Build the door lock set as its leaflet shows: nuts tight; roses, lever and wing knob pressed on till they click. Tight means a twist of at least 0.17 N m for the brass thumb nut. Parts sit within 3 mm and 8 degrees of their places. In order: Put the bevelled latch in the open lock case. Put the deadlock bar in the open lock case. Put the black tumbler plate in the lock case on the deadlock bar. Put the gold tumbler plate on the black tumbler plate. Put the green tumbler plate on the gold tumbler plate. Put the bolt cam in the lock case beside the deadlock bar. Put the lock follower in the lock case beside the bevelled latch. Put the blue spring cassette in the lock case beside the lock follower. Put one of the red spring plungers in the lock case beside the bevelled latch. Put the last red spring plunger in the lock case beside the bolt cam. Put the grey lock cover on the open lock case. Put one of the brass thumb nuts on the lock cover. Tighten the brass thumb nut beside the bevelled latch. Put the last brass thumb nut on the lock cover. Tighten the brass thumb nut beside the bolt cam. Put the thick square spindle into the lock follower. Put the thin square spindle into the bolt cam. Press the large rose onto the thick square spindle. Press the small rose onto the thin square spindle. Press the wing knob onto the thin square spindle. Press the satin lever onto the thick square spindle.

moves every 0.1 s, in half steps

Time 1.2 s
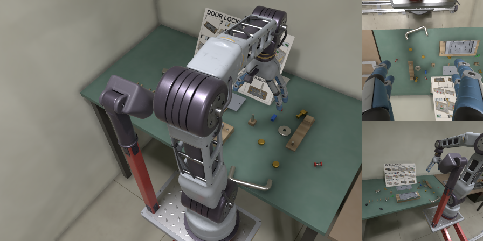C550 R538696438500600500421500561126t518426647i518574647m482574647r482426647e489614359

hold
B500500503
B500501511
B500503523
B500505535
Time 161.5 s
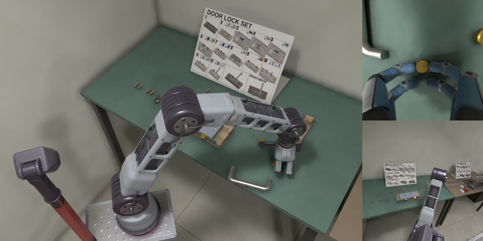C550 R562783425500600500513500599024t518479631i518519631m482514630r482486631e479678408

Rm500495500r500505500
Rt500505499i500494498m500497498r500504498
Rt500509497i500488495m500493496r500508495
Rt500502500i500499500m500499500r500501500
Rt500503499i500496499m500497500r500503500
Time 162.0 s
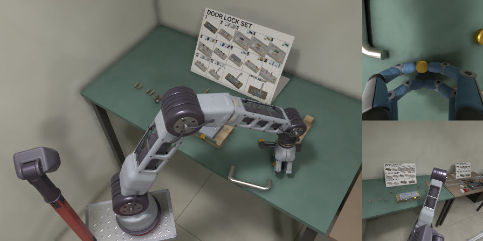C550 R562784425500600500513500599020t519481631i518517630m482508628r482493628e479678408

Rt500507497i500492496m500495498r500505498
Rt500509495i500487493m500491494r500509494
Rm500492495r500508495
R500486500t500510495i500486493m500490495r500509495
R500458500t500510496
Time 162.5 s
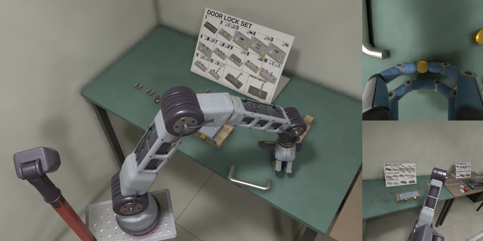C550 R562782425500600500513500599019t519483630i518518630m482506628r482494628e479678408

R497426503500494500500
R487400510500486500500
R462406527500462500500
R428442549500428500500
R403478567499402502500
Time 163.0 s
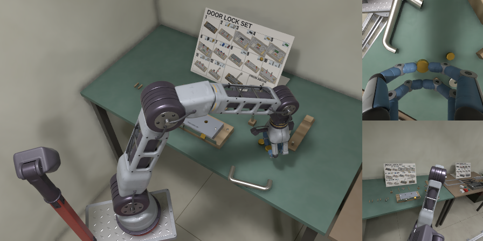C550 R554763431500600500485500599019t519483631i518518630m482506629r482494629e466672408

R393494573499392502500
R393500575500390500500
R393500575502390501500
R393500573501390503500
R393500573501390503500
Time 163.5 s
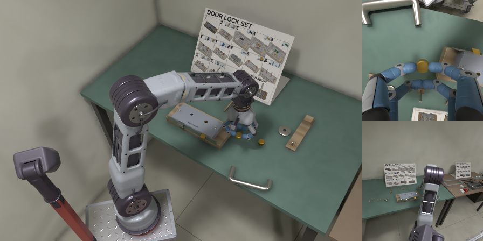C550 R524762452501600499406501534019t519483631i518518630m482506629r482494629e448666409

R394500571499392502500
R397500570499396502500
R414506561501412503500
R440518541501438503500
R469522521501466503500
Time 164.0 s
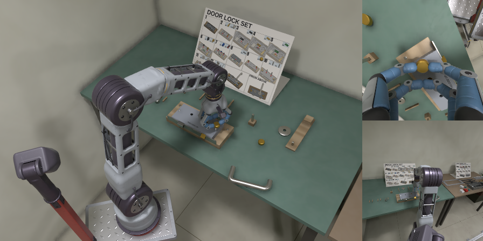C550 R503765467500600499408500460019t519483631i518518630m482506629r482494629e438664409

R488514508
R497502501502498501500
hold
hold
hold
R504506502503500499500
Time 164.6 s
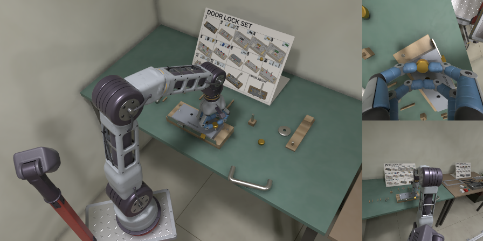C550 R502765467500600500409500458019t519483631i518518630m482506629r482494629e438664409

R504510502
R502508501503500499500
hold
hold
hold
R500502500
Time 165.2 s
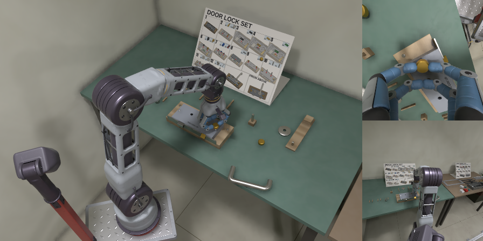C550 R502767468501600501409501458019t519483631i518518630m482506629r482494629e438664409

R500506500
R500508500
R500510500
R500512500
hold
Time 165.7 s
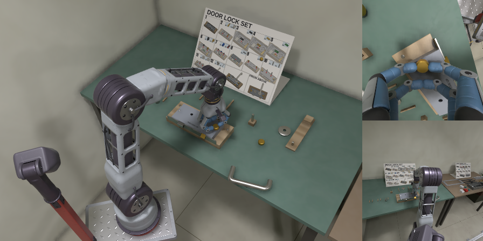C550 R502769468501600501409501458019t519483631i518518630m482506629r482494629e439664410

hold
hold
R507502503500550500500
R516502503499598502500
R520500500501622503500
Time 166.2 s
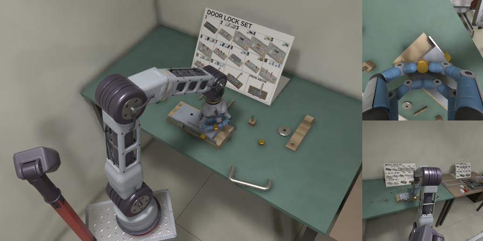C550 R504769468501600501401501490019t519483631i518518630m482506629r482494629e440665411

R519500497502624501500
R518500493500626500500
R516502489499626502500
R513502486499624502500
R510500483499624502500
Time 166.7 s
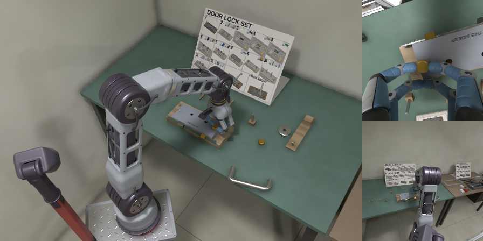C550 R508769466500600501446499584019t519483631i518518630m482506629r482494629e442665411

R504500480500626500500
R500500480500626500500
R495500481500624500500
R492502483501624503500
R489502484501624503500
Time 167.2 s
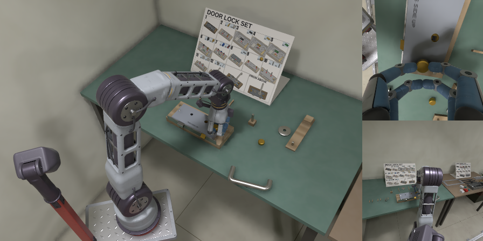C550 R508770461500600501552499586019t519483631i518518631m482506629r482494629e440664409

R486500487499626502500
R483500490500626500500
R480500496500624500500
R480500500499624502500
R481500503499624502500
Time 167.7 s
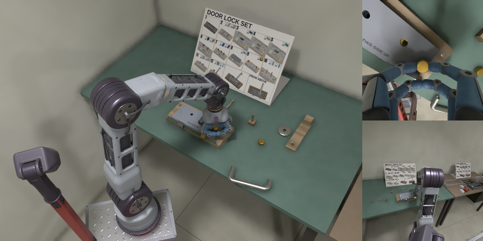C550 R504770459500600501600500492019t519483631i518518631m482506629r482494629e437664407

R482500507499626502500
R484500511500626500500
R487500514499624502500
R490500517501624503500
R494500519502626501500
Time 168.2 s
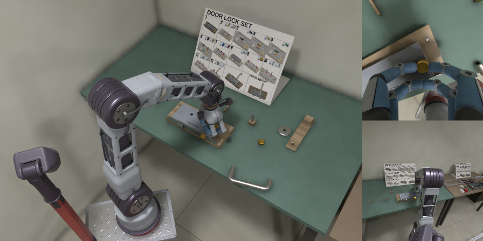C550 R500769462500600501537501407019t519483631i518518631m482506629r482494629e436663407

R498500519500626500500
R503500519499624502500
R507500518501616503500
R506500511500576500500
R503500503500532500500
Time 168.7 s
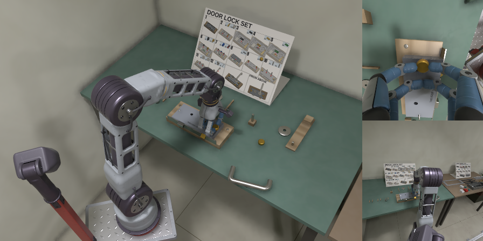C550 R500769466500600501443501418019t519483631i518518631m482506629r482494629e437664409

hold
R500500500
Rt500507496i500489495m500493496r500508496
R500500500500498500500t500502499i500496499m500497499r500503499
Rt500499500i500500501m500501500r500499500
R500500500500498500500i500501500
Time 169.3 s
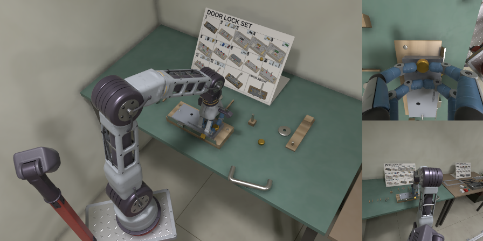C550 R501769466500600501441501419021t519482631i518519631m482506629r482494629e437664409

R499500497500488500500t500499500
R497502492501448498500i500501500m500501500r500499500
R495502487501404498500t500497500i500503500m500503500r500497500
R495500482501380498500t500493500i500507499m500509500r500491500
R500500480500374500500t500494499m500512501r500488501
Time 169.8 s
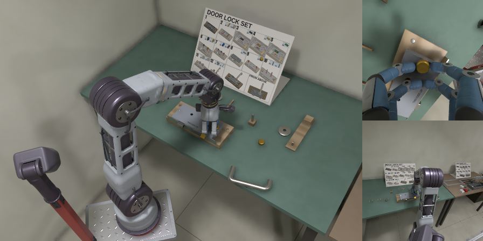C550 R500770464500600502494502400028t519478631i518523631m482510629r482490629e436664407

R504500480498374499500t500499499i500503499m500511501r500489501
R510502483499374497500t500503499i500499500m500507501r500493501
R511500485501374498500t500503500
R514500489500374500500i500497501
R517500492500374500500i500497500
